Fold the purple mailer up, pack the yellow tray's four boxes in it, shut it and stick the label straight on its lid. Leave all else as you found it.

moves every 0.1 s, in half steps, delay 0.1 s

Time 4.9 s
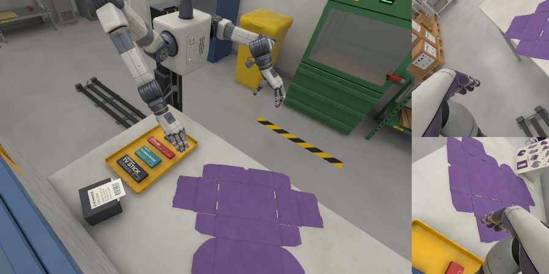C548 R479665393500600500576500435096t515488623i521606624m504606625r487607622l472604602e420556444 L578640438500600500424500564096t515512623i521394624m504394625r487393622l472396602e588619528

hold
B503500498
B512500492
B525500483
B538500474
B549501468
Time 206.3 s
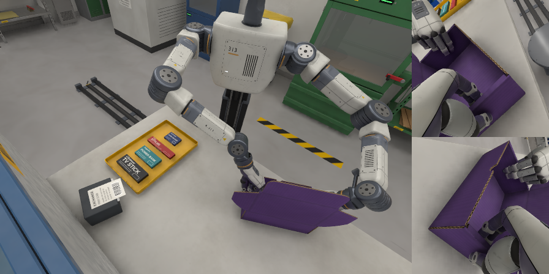C548 R552684343481592466596510474004t514534624i523553625m505553624r490540559l479540554e471603397 L611683331503600498593496462003t518464624i521445625m507447624r490457556l478458551e661619391

R500500496498494484500
R500500496498494484500m500483490r500501499l500501499
R502500496498496490500
hold
Rr499501499l500500499
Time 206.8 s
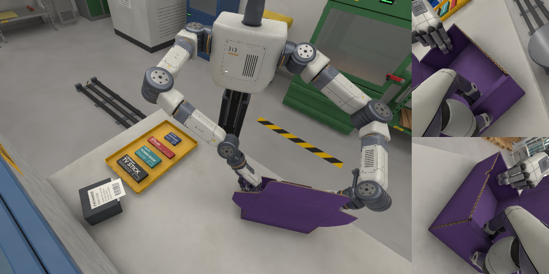C548 R552684343495593463598497479003t514535624i522553626m506553625r490541557l478542552e465606399 L611683331503600498593496463003t518464624i521445625m507447624r490457556l478458551e661619391

hold
R504504496
R504510496
R504514496
R504518496
R504524496
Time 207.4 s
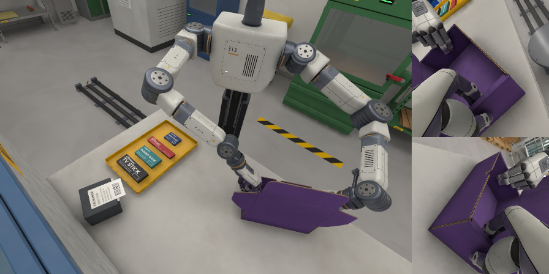C548 R552684343495592462598497479003t514535624i522553626m506553625r490542556l478542551e465606399 L611683331503600498593496463003t518464624i521445625m507447624r490457556l478458551e661619391

R504530496
R504536496
hold
hold
hold
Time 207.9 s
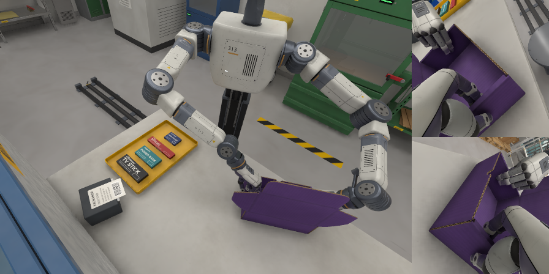C548 R552685343496592461598496479003t513533624i522551625m506552624r490542556l478542551e465608399 L611683331503600497593496463003t517464624i521445625m507447624r490457556l478458551e661620391

R500534496t506534485i498485493m499488493r500501499
R500536496t506530487i498487494m499489494
R500536496t506528489i499488495m500491495
R500536494t506526491i501489495m502492496
R500534494t506524492i501490496
R500532496t506523492i499491496m500493497
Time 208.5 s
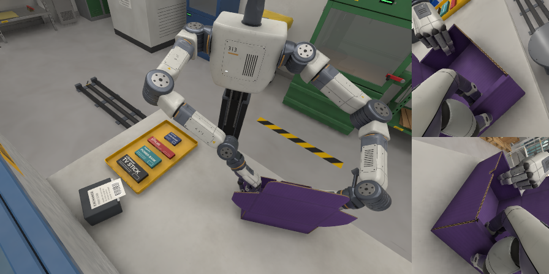C548 R552686343495592461598496479004t511533624i522551625m506552623r490543555l478542551e465609399 L611683331503600497593496463003t517464624i521445625m507447624r490457556l478458551e661620391

Rr500500501
Rt505523493i498492497m499494498
Rt505522493
Ri498492497
Rt505521494i498493497m500495498
R500534498t505518494i498494497m500496498
Rt505517495i498495497
R498536498t504516496i498496498m500497499
R498538498t504515496
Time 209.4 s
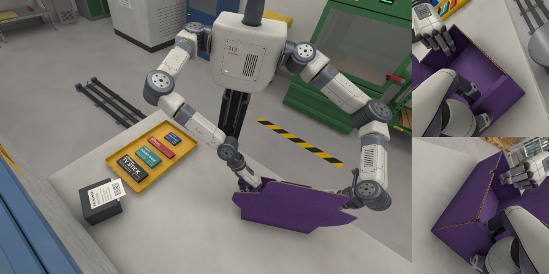C548 R552687343496592461598496479005t512531624i523551624m506551624r490543554l478542550e465609399 L611683331503600497593496463003t517464624i521445625m507447624r490457556l478458551e661620391

R498540498i499496499m500498499
R498542498t504515496
Rt504514496
hold
Ri499497499
hold
Rt504513497m500499500
Rt503512497i500498499
R498542498t503511498m500500501l501500501
Rt503510498i500499499r500500504
Rt503510498r500499504l501499502
Rt503510498i500499500r500499505l501499502
Ri500499500m500500499l501499502
Rt503509498r501499506l501500502
Rl501500502
